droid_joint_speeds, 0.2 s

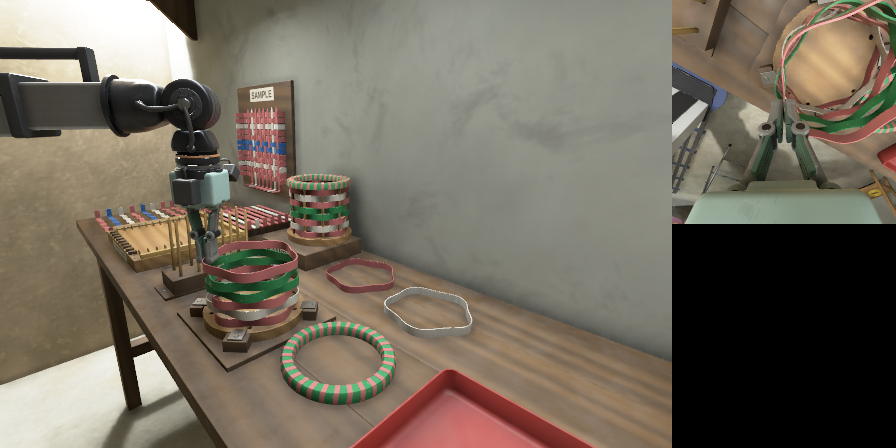R joints 35 91 85 85 0 -91 -72, 565 -360 123, 0 0 -100, 60 -80 -1, 1. Torso joints 649. Base. Camera 364 -893 327, 65 71 -28, 74 -67 0

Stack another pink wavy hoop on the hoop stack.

[-0.01, 0.00, -0.001, -0.001, -0.02, 0.01, -0.01, 0.87, 0.000, 0.000, 0.000, 0.00]
